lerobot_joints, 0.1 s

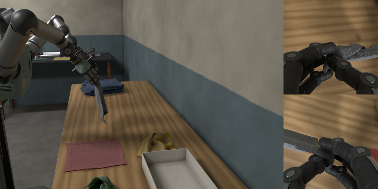R joints 146 39 -123 135 -53 -2 -106, 511 -114 318, 57 21 -79, 35 -94 0, 0, tips 0 -8 145, 23 -7 143, 0 9 149, -23 -4 143. L joints 137 39 -110 132 -65 -2 -98, 511 105 321, 56 -18 -81, -23 -97 5, 1, tips 0 4 142, 23 -2 143, 0 -15 148, -23 -2 144. Torso joints 704. Base. Camera 488 -1581 674, 19 94 -29, 98 -19 0
{"right_j1.pos": 146.0, "right_j2.pos": 39.4, "right_j3.pos": -122.5, "right_j4.pos": 134.7, "right_j5.pos": -53.1, "right_j6.pos": -2.1, "right_j7.pos": -106.2, "right_grip.pos": 0, "right_thumb_x.pos": 0.0, "right_thumb_y.pos": -8.2, "right_thumb_z.pos": 145.5, "right_index_x.pos": 23.0, "right_index_y.pos": -7.4, "right_index_z.pos": 142.9, "right_middle_x.pos": 0.0, "right_middle_y.pos": 8.5, "right_middle_z.pos": 148.9, "right_ring_x.pos": -23.0, "right_ring_y.pos": -4.3, "right_ring_z.pos": 143.4, "left_j1.pos": 136.6, "left_j2.pos": 39.1, "left_j3.pos": -109.7, "left_j4.pos": 132.4, "left_j5.pos": -64.6, "left_j6.pos": -1.7, "left_j7.pos": -97.9, "left_grip.pos": 1, "left_thumb_x.pos": 0.0, "left_thumb_y.pos": 3.9, "left_thumb_z.pos": 142.2, "left_index_x.pos": 23.0, "left_index_y.pos": -2.1, "left_index_z.pos": 143.5, "left_middle_x.pos": 0.0, "left_middle_y.pos": -14.9, "left_middle_z.pos": 147.8, "left_ring_x.pos": -23.0, "left_ring_y.pos": -2.4, "left_ring_z.pos": 143.6, "t1.pos": 703.8, "forward.pos": 0.0, "left.pos": 0.0, "turn_left.pos": 0.0}

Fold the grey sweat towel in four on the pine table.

{"right_j1.pos": 146.1, "right_j2.pos": 39.5, "right_j3.pos": -122.5, "right_j4.pos": 134.7, "right_j5.pos": -53.1, "right_j6.pos": -2.1, "right_j7.pos": -106.3, "right_grip.pos": 0, "right_thumb_x.pos": 0.0, "right_thumb_y.pos": 8.5, "right_thumb_z.pos": 136.7, "right_index_x.pos": 23.0, "right_index_y.pos": -7.7, "right_index_z.pos": 142.7, "right_middle_x.pos": 0.0, "right_middle_y.pos": -6.9, "right_middle_z.pos": 142.7, "right_ring_x.pos": -23.0, "right_ring_y.pos": -5.1, "right_ring_z.pos": 142.5, "left_j1.pos": 136.4, "left_j2.pos": 36.9, "left_j3.pos": -109.0, "left_j4.pos": 130.6, "left_j5.pos": -66.5, "left_j6.pos": 0.5, "left_j7.pos": -89.1, "left_grip.pos": 0, "left_thumb_x.pos": 0.0, "left_thumb_y.pos": -3.4, "left_thumb_z.pos": 138.6, "left_index_x.pos": 23.0, "left_index_y.pos": -2.9, "left_index_z.pos": 143.5, "left_middle_x.pos": 0.0, "left_middle_y.pos": -2.6, "left_middle_z.pos": 143.5, "left_ring_x.pos": -23.0, "left_ring_y.pos": -2.4, "left_ring_z.pos": 143.1, "t1.pos": 703.8, "forward.pos": 0.0, "left.pos": -0.1, "turn_left.pos": 0.0}
